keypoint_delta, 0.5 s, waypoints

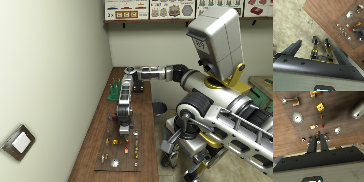R -76 666 445, 0 100 0, 3 0 100, 13. L 129 430 221, 0 100 0, -47 0 88, 110. Base. Camera 809, -2 61 80, 100 3 0

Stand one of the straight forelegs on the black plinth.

R483474694501500505501500495 L500500500 B500500500
